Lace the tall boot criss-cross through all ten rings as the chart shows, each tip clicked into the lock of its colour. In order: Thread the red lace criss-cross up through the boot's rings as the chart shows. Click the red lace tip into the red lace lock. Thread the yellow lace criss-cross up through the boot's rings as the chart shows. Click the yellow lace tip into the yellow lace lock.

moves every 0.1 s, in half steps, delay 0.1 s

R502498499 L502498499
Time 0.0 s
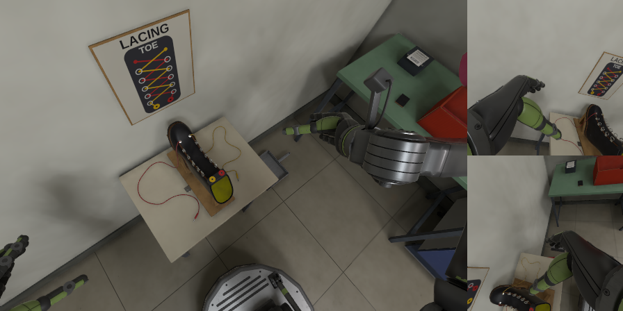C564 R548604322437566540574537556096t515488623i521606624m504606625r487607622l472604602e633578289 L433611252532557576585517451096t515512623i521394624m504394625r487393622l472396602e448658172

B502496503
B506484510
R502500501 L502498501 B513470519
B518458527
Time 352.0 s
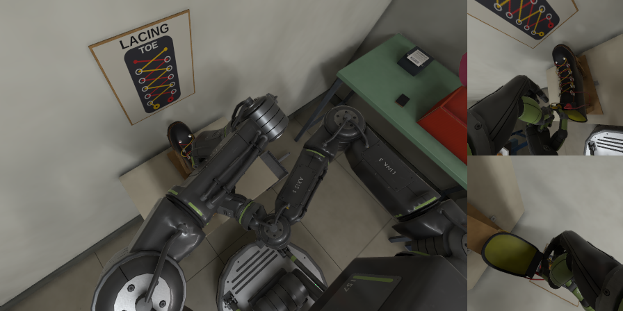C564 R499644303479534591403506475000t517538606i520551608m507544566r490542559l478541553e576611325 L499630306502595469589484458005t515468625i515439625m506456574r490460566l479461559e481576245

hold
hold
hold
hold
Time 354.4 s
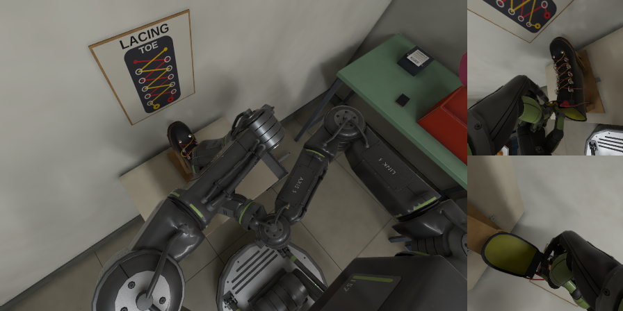C564 R499644303479534591403506475000t518538607i520551608m507544565r490542559l478541553e576611325 L499636303501595468590485459002t515465625i516440626m506456574r490460566l479461559e479578245

Lt500494500i501507500
Lt499499499i500507499
Lt500498499i500505499
Lt500493498i500506498m500500499r500500499l500500499
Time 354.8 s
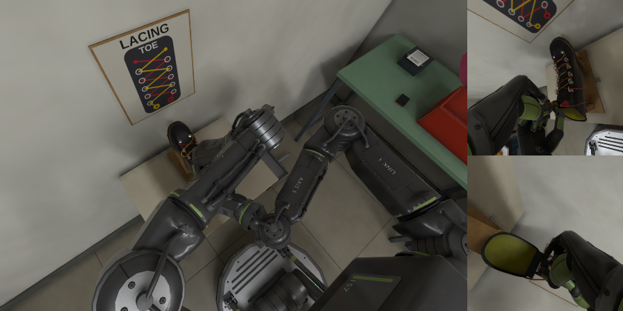C564 R499644303479534591403506475000t518538607i520551608m507544565r490542559l478541553e576611325 L499636303501595468590485459000t515463625i516446626m506456574r490460566l479461559e479578245

Lm500500498
Lr500500498l500500498
L501498498m500500498
hold
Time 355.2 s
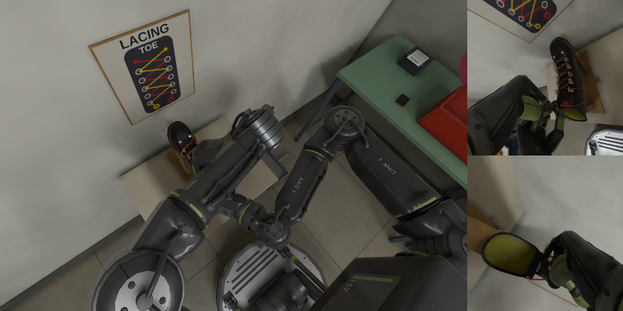C564 R499644303479534591403506475000t518538607i520551608m507544565r490542559l478541553e576611325 L499636303501595468590485459000t515463625i516448626m506456573r490460564l478461558e479578245

hold
Rt500503499i500497498
Rt500502499m500500501l501499501
Rm500500502r500500501
Ri500498498m500499503r500500502l501499502
Rm500499503r500499503l500500502
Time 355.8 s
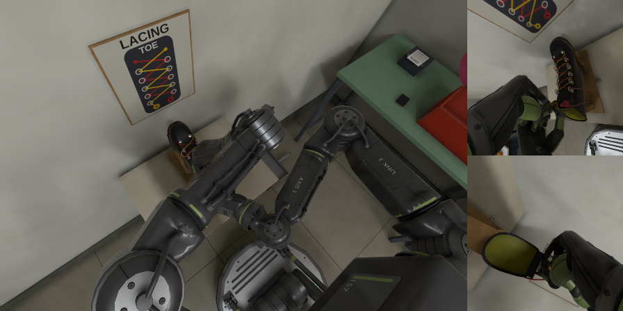C564 R499644303479534591403506475000t518538606i519551608m507544566r490542559l479540553e576611325 L499636303501595468590485459000t515463626i516448626m506456572r490460564l478461557e479578245

Ri500498499m499500503l500500502
Rt500501500 Lt501490498i501505499
Rm500500502r500500501l501499501 Lt501485496i501509497m500500498r500499498l501499498
Rr500500501l501499501 Lt501483495i502511496m500500497r500500497
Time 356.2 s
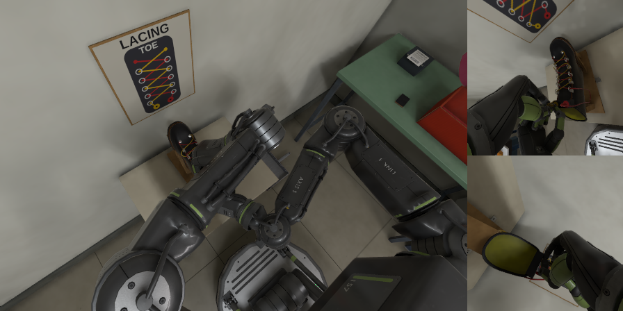C564 R499644303479534591403506475000t518538606i519551608m506544569r490541562l478540556e576611325 L499636303501595468590485459000t515463626i516447626m506456572r490460564l478461557e479578245

Lm500500497r500500497l501499498
Rm500500501r500500501l500500501 Li502513495m500500497r500500497l500500498
L499502498m500500497l500500498
L499504498m500500497r500499497l500500498
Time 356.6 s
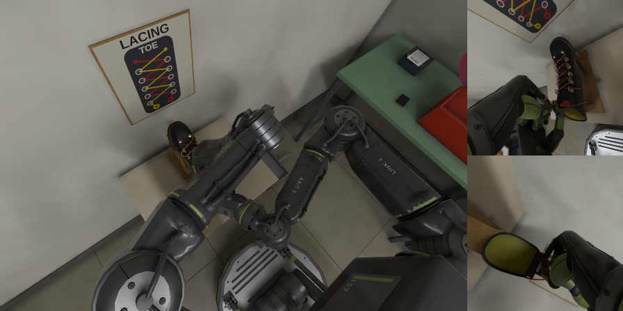C564 R499644303479535591403506475000t518538607i519551608m507543570r490541563l479539557e576611325 L499636303501595468590485459000t514461625i516446626m506456568r490460561l479460555e479578245

L499506498
L499508498m500500497r500499498l500499498
L501510498
L501508498m500499498r500499498
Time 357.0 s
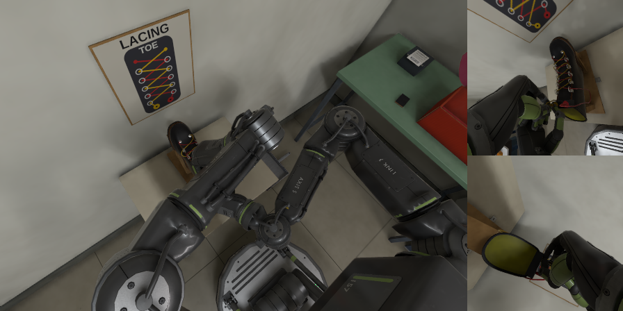C564 R499644303479534591403506475000t518538606i519552608m507543571r490541563l479539557e576611325 L499636303501595468590485459000t513461625i516446626m506456565r490459558l479459553e479578245

L501508498
hold
hold
Ri501498499
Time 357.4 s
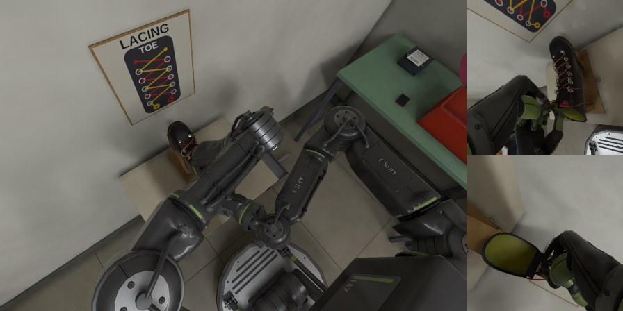C564 R499644303479534591403506475000t518538607i519552608m507543571r490541563l479539557e576611325 L499637303501595468590485459000t512460625i516446626m506455563r490458556l478459552e479578245

Ri500499500 Lr499499499l500499499
Rt500499500i500501500
Rt500497500i499503500
Rt500495500i499505500
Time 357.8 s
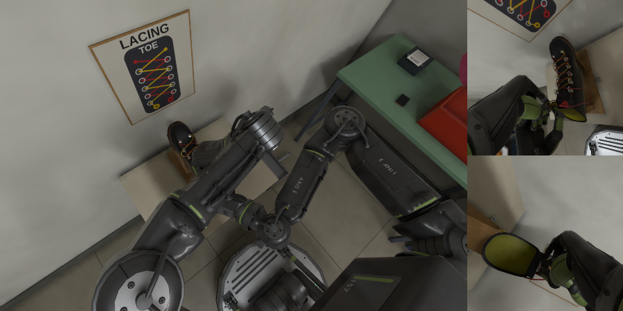C564 R499644303479534591403506475000t518538607i519552609m507543571r490541563l479539557e576611325 L499637303501595468590485459000t512460625i516446626m506455563r490457555l478458551e479578245

hold
Rt500497500
Ri499504501
Rt501500500i499505501
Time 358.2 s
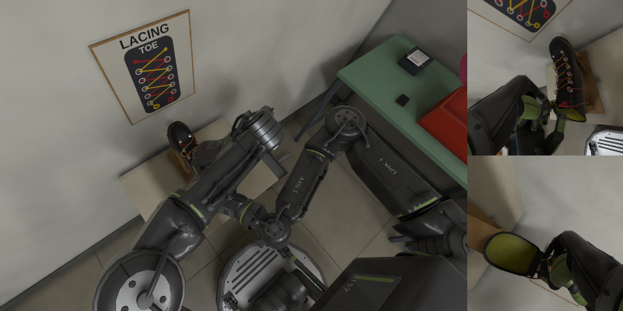C564 R499644303479535591403506475000t518533606i519554608m507543571r490541563l479539557e576611325 L499637303501595468590485459000t513461625i516446626m506455563r490457555l478458551e479578245

Rt500502500
Ri499505502
Rt500502500i499504501
hold
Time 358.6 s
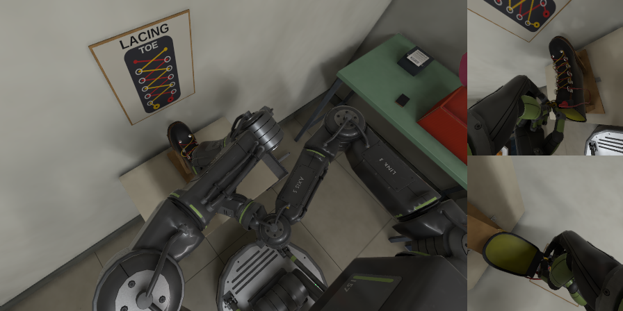C564 R499644303479535591403506475001t518535607i518558608m507543571r490541563l479539557e576611325 L499637303501595468590485459000t513460625i516446626m506455563r490457555l478458551e479578245

Rt500497500i499507500m500500501r500500501l500500501 Lt503484495i502515495
Ri499506500m500500502r500500502 Lt504483494i503516494
Rl500500502
Ri500502499m500500502
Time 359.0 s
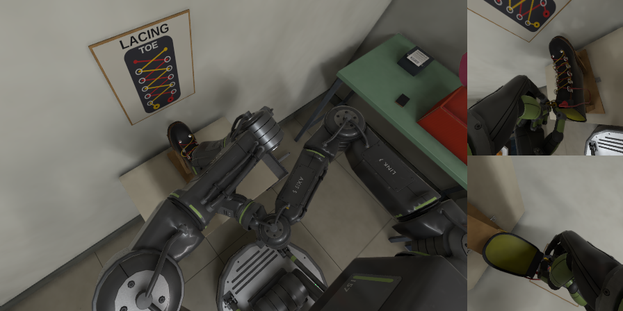C564 R499644303479535591403506475006t518533606i517565609m507543572r490541564l478539558e576611325 L499637303501595468590485459000t513460625i516446626m506455563r490457555l478458551e479578245

Ri501498499m499500502r500500501 L501504498
Ri501496499 L501506498t503483494
Rm499501502 L503508497
Ri500498500 L503510495
Rm500500501
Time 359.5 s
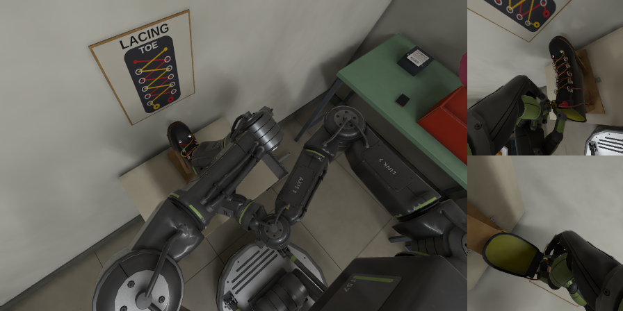C564 R499644303479534591403506475006t518532606i518563608m506543574r490541566l478539559e576611325 L499637303501595468590485459000t513460625i517446626m506455563r490457555l478458551e479579245

Rt500503499i500497499m501500498r500500499l501500499
Rt500503498i500496498m501500497r500500497l501500497 L503508497498502499500
Ri500497498
Ri501497498m500500497r500500497
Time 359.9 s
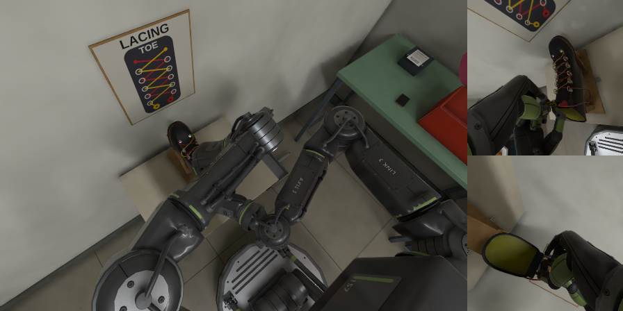C564 R499644303479534592403506475004t518534606i518562608m506544573r490541565l479539558e576611325 L499638303501595468590485458000t512460625i517445626m506455563r490457555l478458551e479579245

Rt500498501i500501501m500500502r500500502l500500502 L501508498500500500500
Rl500500502
Ri499502502m499500503
Rt500499501m499500503r500500502l500500501 L501506496t504490496i501511496m500500502r500501502l501501502
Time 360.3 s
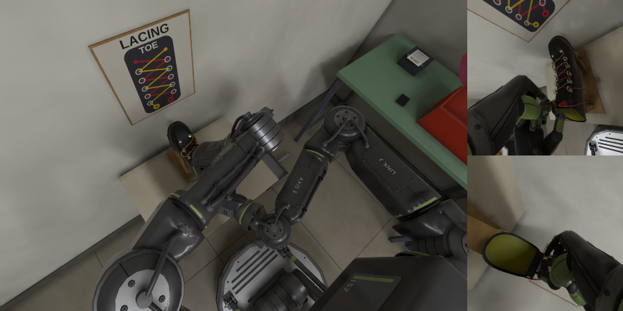C564 R499644303479534592403506475004t518533605i518561607m507544573r490540564l479539558e576611325 L499638303501595468590485458000t512460625i517446626m506455563r490457555l478458551e479579245

Rl500500501 L501504496t503500498i499501498m500501507r500501504
Rm500500503 L501502498t503507499i499494499m500500508r500502508l501503506
L501500498t502508500i499493499m500501508r500501505l501502507
Rm500500501 L501496498t502507501i499493500
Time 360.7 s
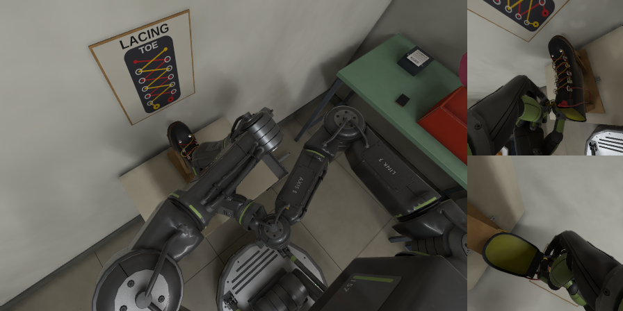C564 R499644303479534592403506475005t518533606i518562608m506543575r490540566l479539559e576611325 L499638303501595467590485458000t513462624i516444625m506456569r490459560l479459553e479579245

Ri500500499m500500499 Lt501503500i500496500m500501503r500500502l500500503
Ri500499499 L502494499i500499500r500500502
Rm500500498 L502494499r500500502
Rm500500499 L500490500r500500502
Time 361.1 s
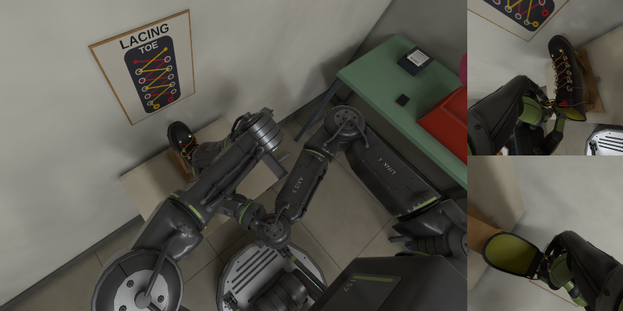C564 R499644303479534591403506475005t518532606i518562608m506543575r490540566l479539559e576611325 L499638303501595467590485458006t515468624i516438625m506457574r490459564l478461559e479579245

L500486500
R503496497 L500480500
R505494494 L500474500502500499500
R507490489 L492470502505502496500
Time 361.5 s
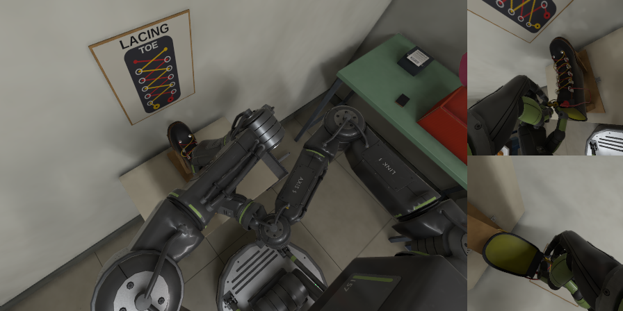C564 R499644303479534591403506475005t518532606i518561607m506543574r490540566l479539559e576611325 L499635303501595467590485458005t516468624i516438625m506457574r490459566l478461559e479578245

R511488486498502501500 L485468507510506493500
R512484486497502503500 L474468510517508488500
R514482485495502504500 L466472512525510484500
R517476488492504507500 L460478506528512483500e447504441
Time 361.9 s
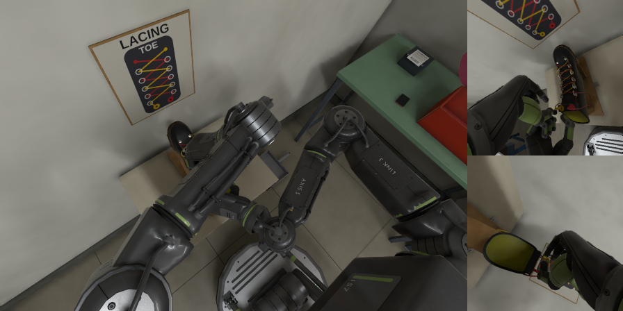C564 R501642300479536591403505476005t518532606i518561607m506543574r490540566l479539559e576611325 L496629305505597474587483454005t516468624i516438625m506457574r490459566l478461559e475576240

R516472491488508508500 L458486492530512483500e441510428
R513472494483510512500 L456492473532512480500
R508474498479510515500 L454500459532512480500
R503474503475512516500 L455506447532512482500
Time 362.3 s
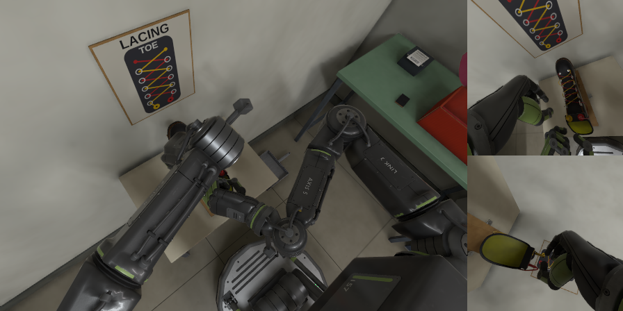C564 R504637299481543588402497481005t518532606i518561607m506543574r490540566l479539559e576611325 L487626305517598495580484442005t516468624i516438625m506457574r490459566l478461559e463578225

R498476507472514517500 L454508439532512482500
R496478507470514519500 L455510434530512483500
R498478507473514521500e509510503 L455512434530512483500e476548363
R498480509472514519500e509508503 L456510436532512482500e490550363
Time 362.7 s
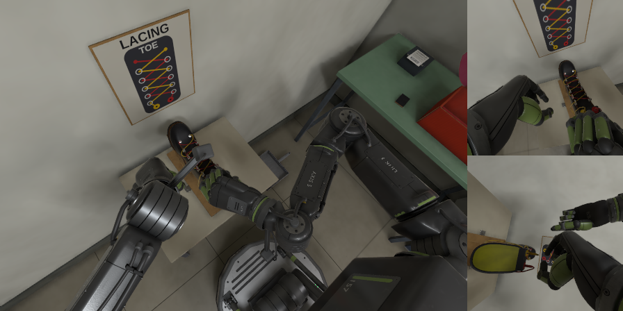C564 R504633299483558580402481492005t518532606i518561607m506543574r490540566l479539559e579614326 L477628293530594516572488432005t516468624i516438625m506457574r490459566l478461559e451590198

R497480509470514519500 L456510436530512483500e503550370
R492484507470514519500 L459510441528510483500
R487490506470514519500 L465510452525510484500
R485494505471514521500 L474506464519508488500
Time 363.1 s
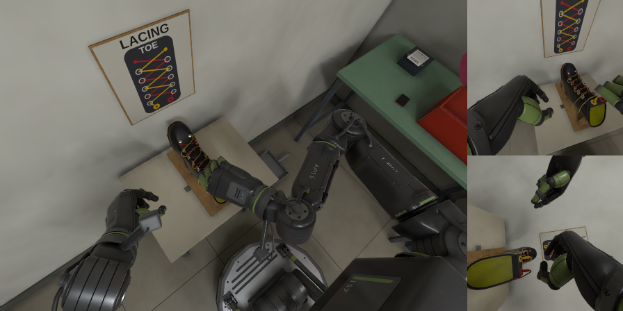C564 R502630301481572567406468508005t518532606i518561607m506543574r490540566l479539559e580617327 L468630280544584533565496424005t516468624i516438625m506457574r490459566l478461559e451599170

R483498505471514521500 L482504476513504494500
R480498504470514519500 L492500488
R480500504472514519500 L499498496502500499500
R480500502472514519500
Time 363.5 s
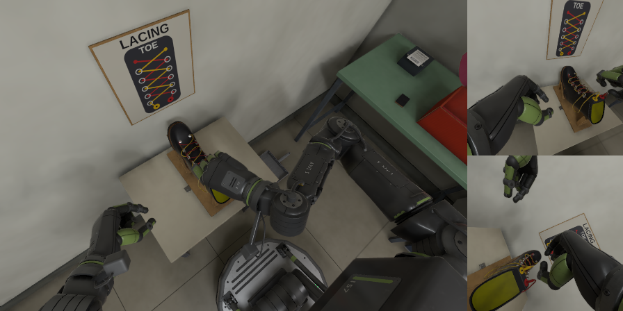C564 R498630301476582552413458527005t518532606i518561607m506543574r490540566l479539559e579623325 L464631275550577539562501421005t516468624i516438625m506457574r490459566l478461559e453603160

R480500502470514519500
R482500503472512519500
R484500503478512517500e498518494
R490498501483510513500
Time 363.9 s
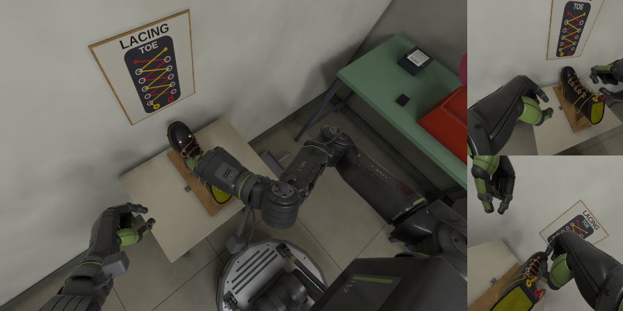C564 R493630301469588536423455545005t518532606i518561607m506543574r490540566l479539559e578629322 L464631275550577540562501421005t516468624i516438625m506457574r490459566l478461559e453603160

R494498500488506508500
R498498501493502504500
hold
hold
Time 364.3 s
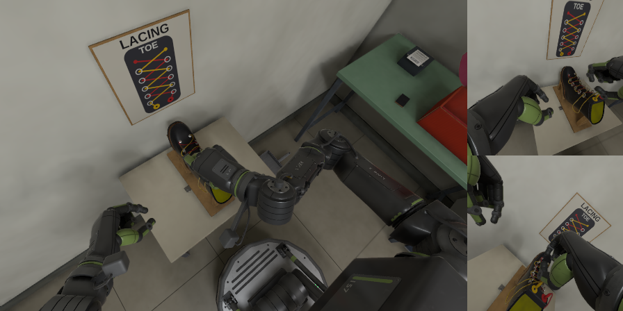C564 R490630301465589529428455553005t518532606i518561607m506543574r490540566l479539559e577631321 L464631275550577540562501421005t516468624i516438625m506457574r490459566l478461559e453603160

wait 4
L504498501
hold
hold
hold
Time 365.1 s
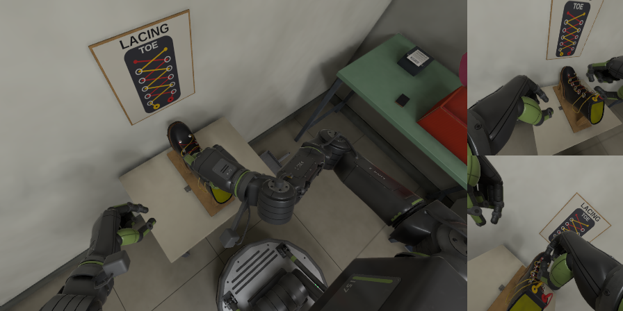C564 R490630301465589529428455553005t518532606i518561607m506543574r490540566l479539559e578631321 L464631275550577540562501421005t516468624i516438625m506457574r490459566l478461559e453603160

Rt503501501i499504503m500500501
Rt524513502i498517510m499501515r500499504l500500501
Rt541530495i501553507m498530546r498509534l499500516
Rt543546482i503569493m497583543r493551554l493521540
Rt523553470i507557484m499601514r492595532l483564537
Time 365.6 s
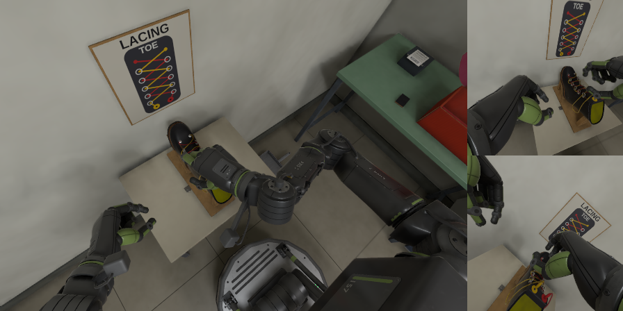C564 R490630301465589529428455553010t550550608i516596619m505554608r490541587l478538569e578631321 L464631275550577540562501421005t516468624i516438625m506457574r490459566l478461559e453603160

R502498499t500545470i509531481m500577486r494595497l481578512
Rt488529480i507512490
Rt491513490i504506494m501511491l497524487
Rt494504498m500506495r500505494l500508493
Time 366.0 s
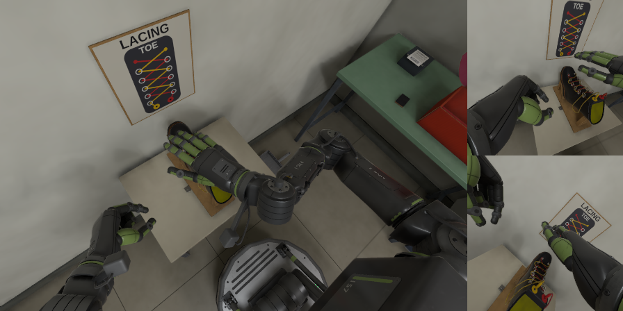C564 R490631301465589529428455553028t559602575i526642599m504647607r482642601l460615592e578631321 L464631275550577540562501421005t516468624i516438625m506457574r490459566l478461559e453603160

R502502499t497502499m500505495r500502498l500506494
R502510499t498501501i500500499
R504526499i500500499
R504540499i500499500
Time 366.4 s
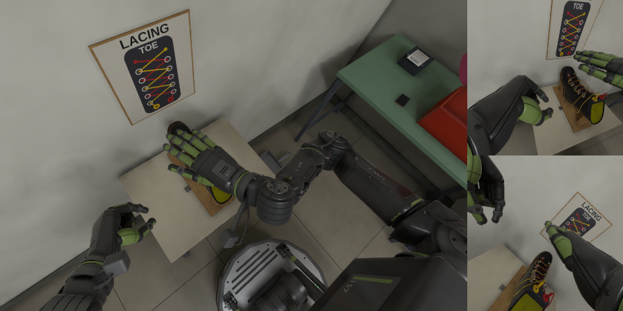C564 R490632301465589529428454553028t556604574i526642600m504653602r482645597l460622586e578632321 L464631275550577540562501421005t516468624i516438625m506457574r490459566l478461559e453603160

R502552499t501499500i500499500
R502564499t500499500i501504495
R502564501i501505494e522530496
R504556501e517524495
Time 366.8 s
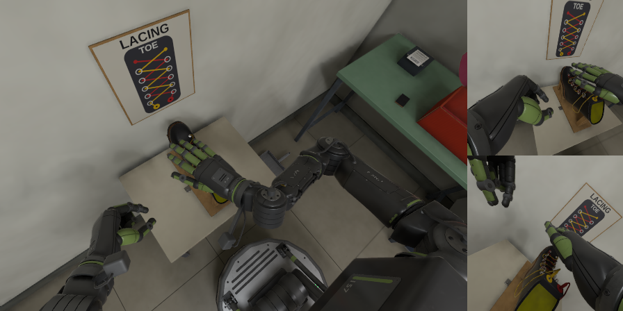C564 R490645301465589529428455553028t556604574i526639602m504653602r482645598l460623585e581638320 L464631275550577540562501421005t516468624i516438625m506457574r490459566l478461559e453603160

R502542499t500501500e513520494
R502530499t499501500i500499500e509516495
R502520499t500501500e505510496
R502516499e503508497
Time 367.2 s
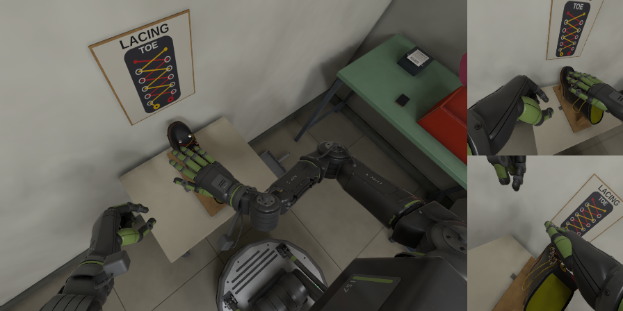C564 R490654301465589529428454553027t555604574i526639602m504653602r482645598l460623585e585643319 L464631275550577540562501421005t516468624i516438625m506457574r490459566l478461559e453603160

R502514499i500505494e503506497
R504514501
R504514501
R502516501 L502498499
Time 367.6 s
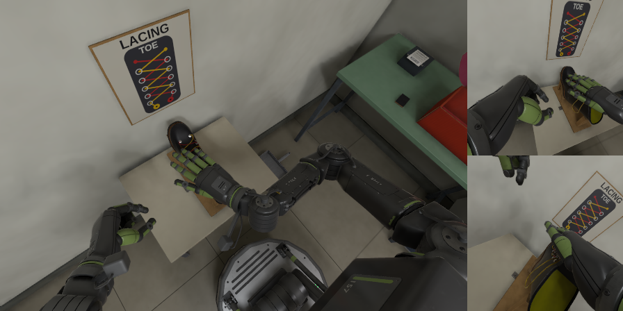C564 R490656301465589529428454553027t556604574i526640601m504653602r482645598l460623585e586644319 L464631275550577540562501421005t516468624i516438625m506457574r490459566l478461559e453603160

R502520499
R502524499
R502528499i500499500
R502526501i501503496
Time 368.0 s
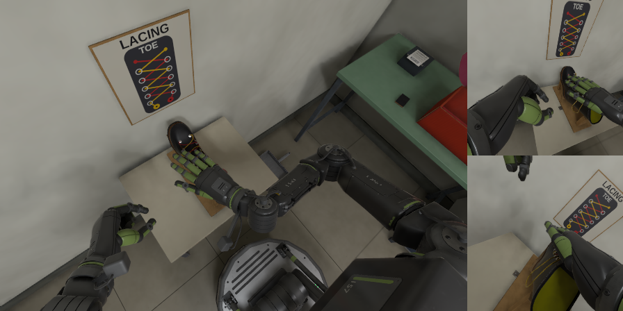C564 R490658301465589529428454552028t556604574i526641601m504653602r482645598l460623585e586645318 L464631274550577540562501421005t516468624i516438625m506457574r490459566l478461559e453603160

R502530501
R502536501
R502540499
R504542499i500499500
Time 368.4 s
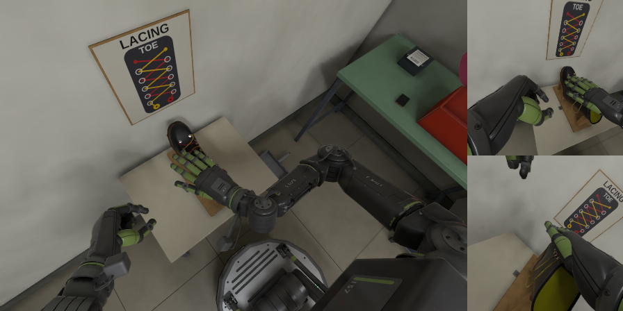C564 R490659301465589530428454552028t556604574i527641601m504653602r482645598l460623585e586646318 L464631274550577540562501421005t516468624i516438625m506457574r490459566l478461559e453603160

R502544501i500503496
R502542501
R502536501
R502526501
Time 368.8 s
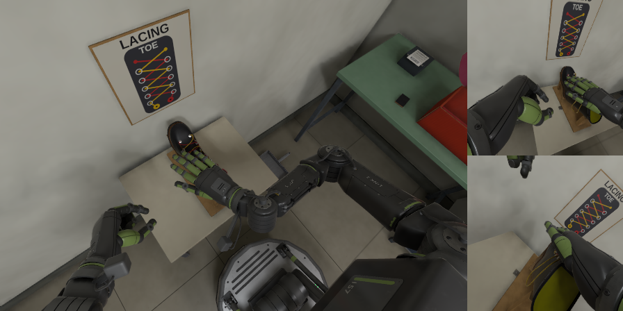C564 R490659301466589529427455552028t556604574i526640601m504653602r482645598l460623585e586646318 L464631274550577540562501421005t516468624i516438625m506457574r490459566l478461559e453603160

R502512501i500499500e506504500
R502494501i500503496e501498502
R501478502500502506500e497494503
R500464500e493488504
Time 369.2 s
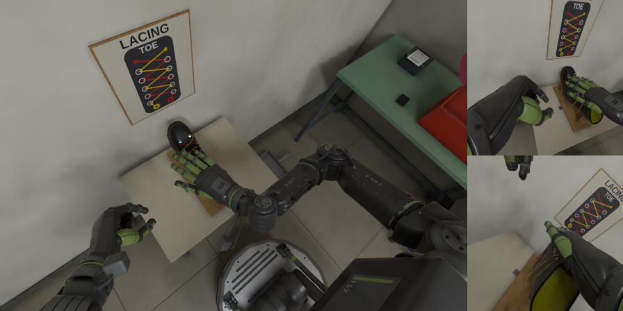C564 R491658301466590529427456553027t556604574i526639602m504653602r482645598l460623585e586645318 L464631275550577540562501421005t516468624i516438625m506457574r490459566l478461559e453603160

R502458499
R502460499
R502470499i500499500
R502478499i501503496
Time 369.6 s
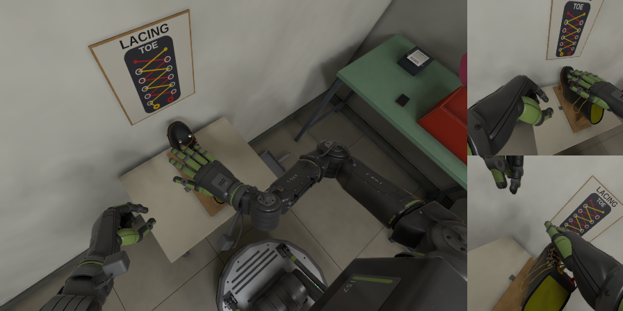C564 R490650301465589529428454553028t556604574i526641600m504653602r482645598l460623585e584642319 L464631275550577540562501421005t516468624i516438625m506457574r490459566l478461559e453603160

R502486499i501503496
hold
hold
hold
R502492501
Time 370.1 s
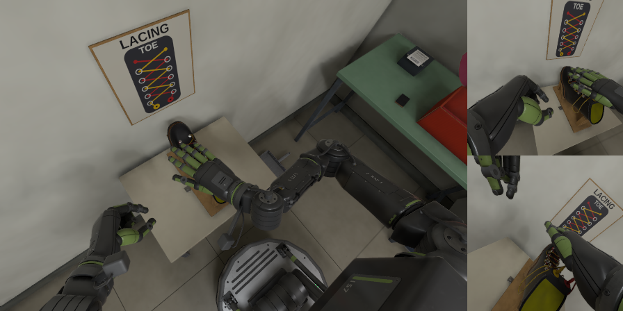C564 R490648301464589529429454553028t556604574i527640601m504653602r482645598l460623585e583641320 L464631275550577540562501421005t516468624i516438625m506457574r490459566l478461559e453603160

R502484501
R501472502
R500462506
R510452512495500497500
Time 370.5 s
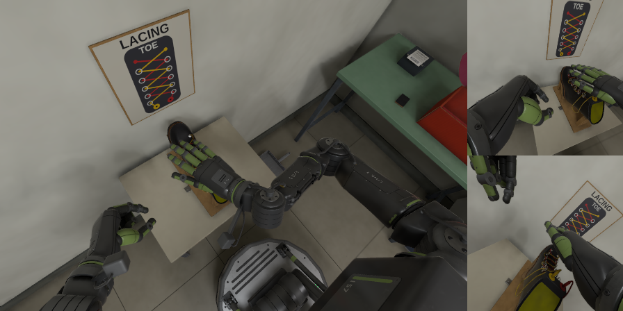C564 R490644301464589529428454553028t556604574i527640601m504653602r482645598l460623585e582639320 L464631275550577540562501421005t516468624i516438625m506457574r490459566l478461559e453603160

R524448518488498495500e508468519
R544446527483498493500
R560446534476498490500
R575446540469498488500
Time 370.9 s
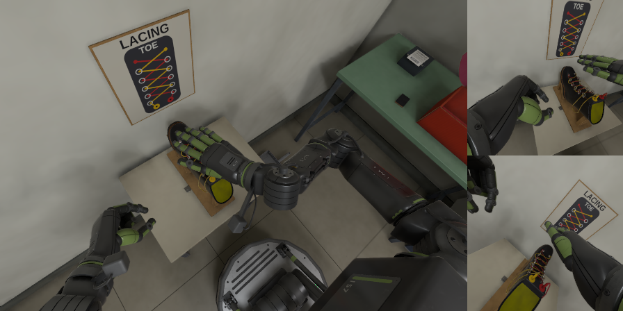C564 R496633306468593520426463556028t556604574i527640601m504653602r482645598l460623585e584633324 L464631275550577540562501421005t516468624i516438625m506457574r490459566l478461559e453603160

R584448542467496487500
R589450544464496486500
R585452541464496486500e559470524
R574458536469496488500e561458523
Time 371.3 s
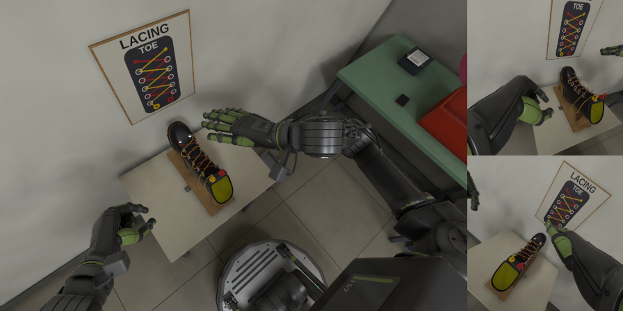C564 R514623314477597495422485561028t556604574i527640601m504653602r482645598l460623585e596629329 L464631275550577540562501421005t516468624i516438625m506457574r490459566l478461559e453603160

R559466528476498490500e551460518
R539476519486498494500e534472510
R524486511491498497500e523480506
R511494503495500497500e511490503
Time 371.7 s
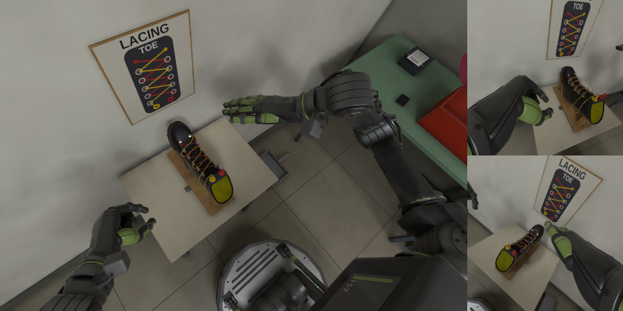C564 R525617320484597480420499560028t556604574i527640601m504653602r482645598l460623585e607621333 L464631275550577540562501421005t516468624i516438625m506457574r490459566l478461559e453603160

hold
hold
hold
hold
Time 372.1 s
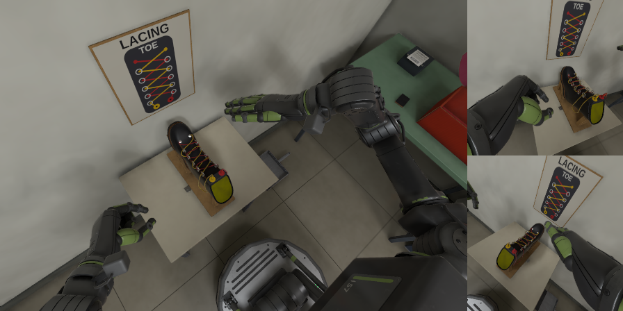C564 R526616320484596478420501561028t556604574i527640601m504653602r482645598l460623585e608620333 L464631275550577540562501421005t516468624i516438625m506457574r490459566l478461559e453603160

hold
hold
hold
hold
